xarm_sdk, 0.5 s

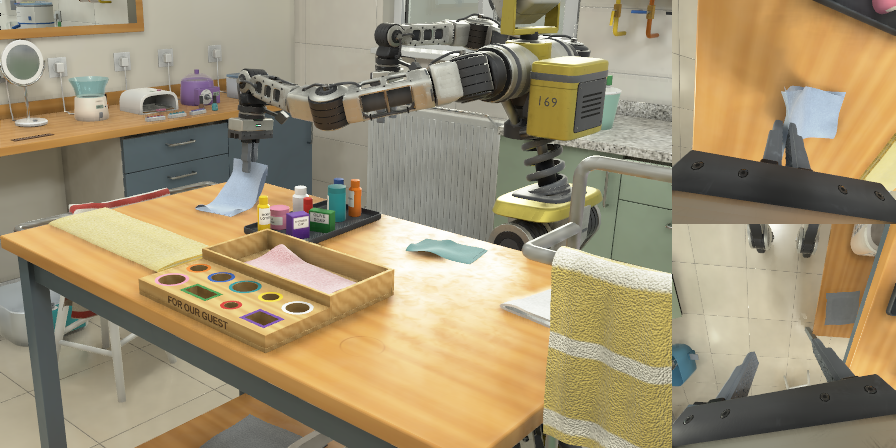R 429 25 183, 0 1 -100, -31 95 1, 75. L 552 404 87, -1 11 -99, -8 99 11, 6. Base. Camera -887 1642 553, 65 -70 -31, -73 -68 1
right.set_servo_cartesian([428.9, 25.0, 183.0, 179.7, 0.1, -162.2])
right.set_gripper_position(579)
left.set_servo_cartesian([552.1, 404.5, 86.5, 173.5, 0.0, -175.1])
left.set_gripper_position(49)
base.move(0.0, 0.0, 0.0)

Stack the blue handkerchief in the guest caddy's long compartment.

right.set_servo_cartesian([429.1, 24.9, 182.9, 179.7, 0.1, -162.2])
left.set_servo_cartesian([546.7, 447.6, 137.9, 176.5, 0.1, -175.1])
left.set_gripper_position(57)
